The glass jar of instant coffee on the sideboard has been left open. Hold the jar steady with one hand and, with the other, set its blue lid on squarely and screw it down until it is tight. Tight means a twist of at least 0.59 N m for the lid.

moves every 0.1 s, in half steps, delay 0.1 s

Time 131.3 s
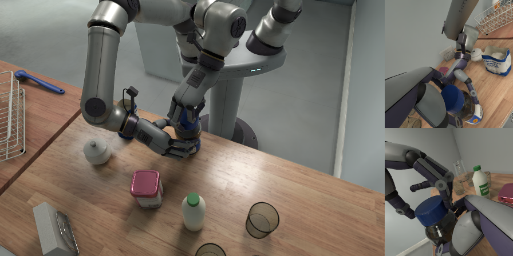C553 R493643354571553547552507415067t516507637i526592638m506589638r485584634 L495624355500600501555499584073t516493637i527404638m505404638r489469588

Ri499473496r499498500 L498498502498434500500
Ri499473496r499499500 L500500500498442500500
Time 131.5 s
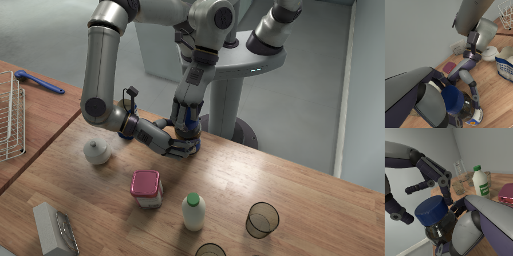C553 R493643354570553547552507415067t516507637i526592638m505589638r485584634 L495624356500600501533499594073t516493637i527404638m506404638r489469588

Ri499473496r499498500 L498500500498454500500
Ri499473496r499498500 L500500500500474500500
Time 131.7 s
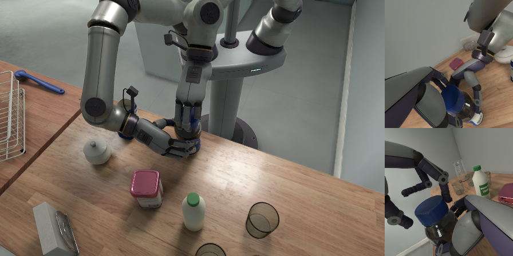C553 R493643354571553547552507415067t516507637i526592638m506589638r485584634 L495624356500600500515500599073t516493637i527404638m505404638r489469588

Ri499473496r499498500
Ri499473496r499498500
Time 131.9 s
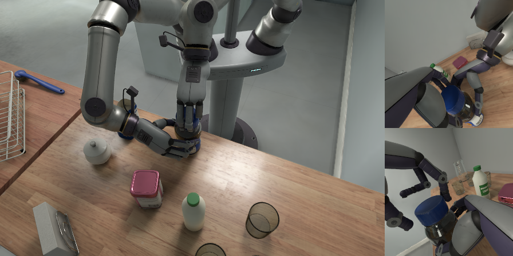C553 R493643354570553547552507415067t516507637i526592638m505589638r485584634 L495624356500600500512500599073t516493637i527404638m505404638r489469588

Ri499473496r499498500
Ri499473496r499498500 Lt500497500m500503500
Ri499473496r499498500 L500500498t500495500m500505500
Ri499473496r499498500 Lt500495500m500505500
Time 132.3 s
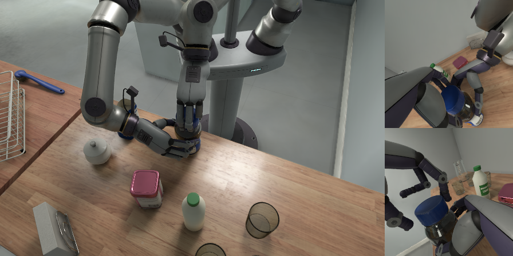C553 R493643354570553547552507415067t516507637i526592638m505589638r485584634 L495624356500600500512500599070t516491637i527404638m505406638r489469588

Ri499473496r499498500 L498500496t500495500m500505500
Ri499473496r498498500 L498498496500502500500t500495500m500499500
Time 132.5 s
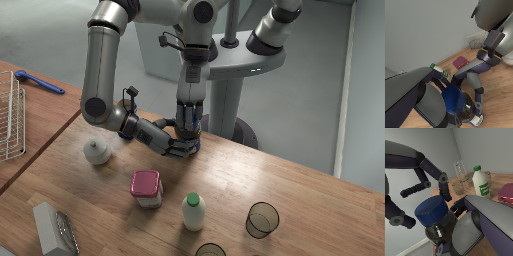C553 R493643354571553547552507415067t516507637i526592638m505589638r485584634 L495624355500600500512500599066t517488637i527404638m506408638r489469588

Ri499474496r498498500 Lt500495500m500499500
Ri499474496r498498500 Lt500496500
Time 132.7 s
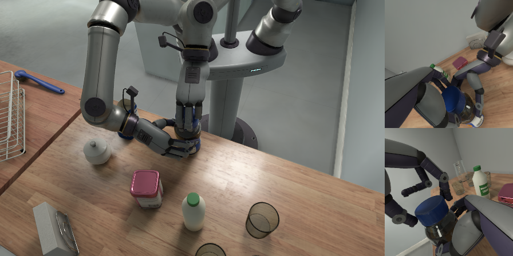C553 R492643354571553547552507415067t516507637i526592638m505589638r485584634 L495623355500600500513500599063t517486637i527404638m506408638r489469588

Ri499473496r498498500 L500500498t500496500
Ri499473496r498498500 L500500498500502500500t500501500i500501500
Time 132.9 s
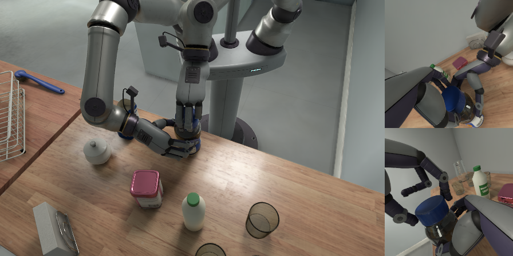C553 R492643354571553547552507415067t516507637i526592638m506589638r485584634 L495623355500600500513500599062t517484637i527404638m506407638r489469588

Ri499473496r498498500 L500500498t501486498i499509500m500508498r500501498
Ri499473496r498498499 L500502498500504500500t502470494i499517500m500516497r500502495
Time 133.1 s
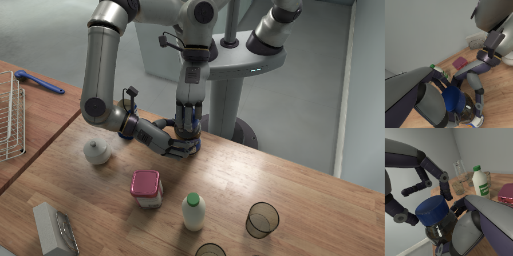C553 R493643354571553547552507415067t516507637i526592638m506589638r485584634 L495623355500600501514499599060t517484637i526406638m505409638r489470588

Ri499473496r498498499 L500502498500520500500t503459488i498521498m500521494
Ri499473496r498498500 L500504498500540500500m500520495r500501495
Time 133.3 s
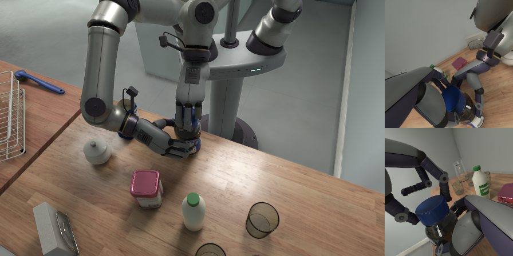C553 R492643354571553547552507415067t517507637i526592638m506589638r485584634 L495623355500600501520499598057t519482637i526408638m505411637r489471584

Ri499473496r499496500 L500504498500550500500t501458488i498522497m500521495r500501495
Ri499473496r499496500 L500506500500554500500r500501495
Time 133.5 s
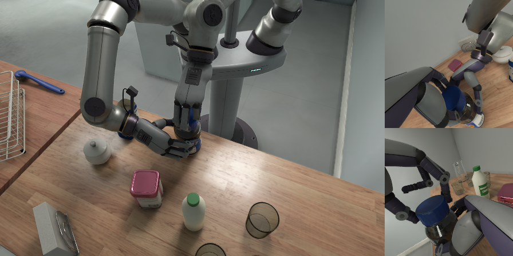C553 R492643354571553546551506414068t517507637i526592638m505588638r485584634 L495623354500600501537499593056t524482637i526408638m506411637r489471581

Ri499473496r498500500 L498506500500558500500t494459488r500501495
Rt503543492i499474496m500485496r498503500 L496506500500558500500t490459487r500501495
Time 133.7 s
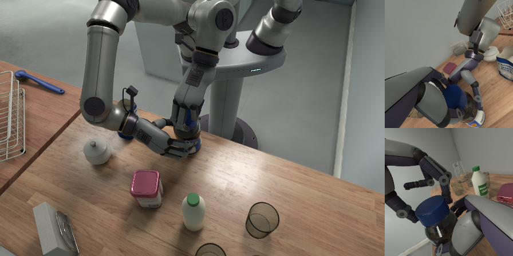C553 R492643354572553545550506414068t517505637i526592638m506587638r485582634 L495623354501600501554499584055t530481637i526408638m505414637r489472578

R500500500500500500500t503544492i499475496m500486497r498504500 L498500502500488500500t485459487m500517495r500501495
Rt502545492i499475496m500487497r498500500 Lt482459487i499523497r500500495
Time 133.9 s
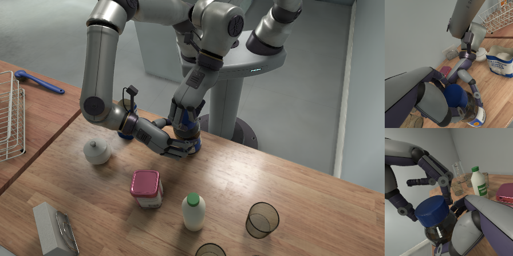C553 R492643354573553543548505412068t519505637i526592638m505587638r485585634 L496623354501600501554498584055t530482637i526408638m505414637r489473575

Rt501544492i499475496r500494499
Lt487459486i499523497m500519494r500499497
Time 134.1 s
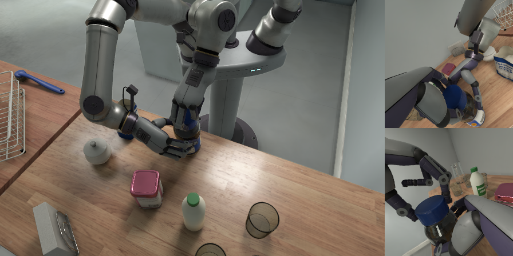C553 R492643354573553543548505413068t519505637i526592638m506587638r485584634 L495623354501600501547499588056t524482637i526407638m505412638r489473572

Li499522497
Rt500532496i499482498m500491498r500500501 Lt492470492i500516498m500514496r500500499
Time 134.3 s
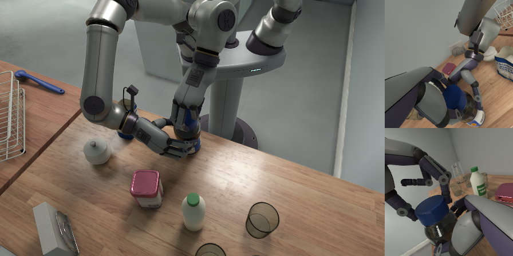C553 R492643354573553544548505413068t519505637i526592638m505587638r485582633 L495623354501600501548499588056t523482637i526408638m506412638r489472571

Rt500509500i500495500m500497500r500501500 L500500500500498500500t497491499i500505500m500504499r500500501
Rt500499500i500501500m500501500 L500500502498492500500t501500500i500499500m500499500
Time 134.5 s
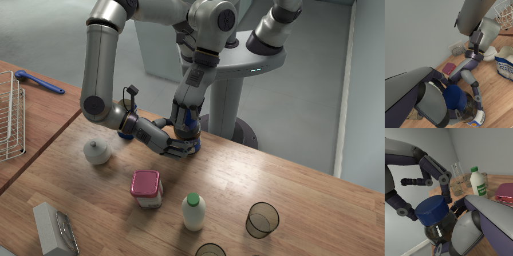C553 R492643354573553544548506413069t519505637i526592638m505588638r485583634 L495623354501600501546498589057t524482637i526407638m505412638r489472571

Ri500501500m500501500r500502500 L500500502498492500500t500501500i500499500m500499500
Rt500499500i500502500m500502500r500502500 L502500502500494500500t500501500i500498500m500498500
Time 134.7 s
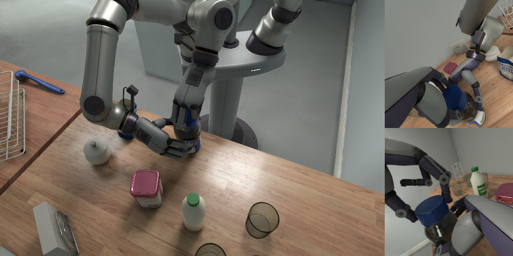C553 R492643354572553544549506413072t518503637i526593638m505589638r485583633 L495623354501600501542499591060t525484637i526406638m506411638r489472572

Rt500499500i500502500m500503500r500503500 L500500502500496500500t499501500i500498500m500497500
R498500502t500496500i501506500m500509500r499509500 L500498502t498506500i501493500m500493500r500500504
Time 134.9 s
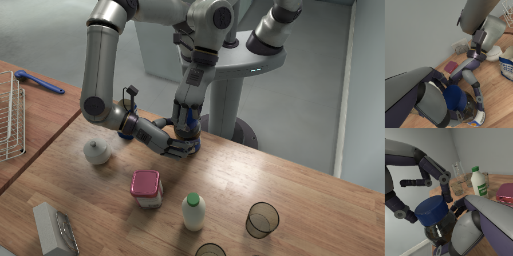C553 R492643354572553545550506414074t518502637i526595638m505590638r485585634 L495623355501600501540499591062t525485637i526405638m505409638r489472572

Rt499493500i501511500m500514500r498518500 L500498500500498500500t494515499i501489500m500487500r500499509
Rt499490500i501512501m500517500r498519500 Lt492520499i501488500m500487500r500498510
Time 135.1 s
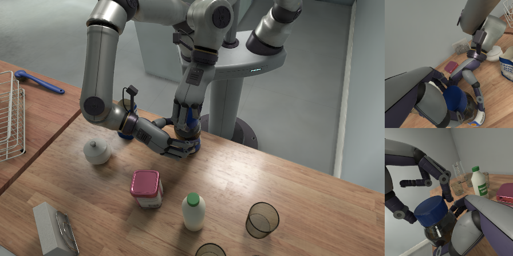C553 R492643354572553545550506414084t518499637i527600638m505597638r484593634 L496623355501600501540499592074t523491637i527399638m506403638r489472575

Rt499491500i501511501m500516500r498520500 L500500502t491517498m500493500r500498510
R498498500 L500496502t496505500i500498500m500499500r500498508
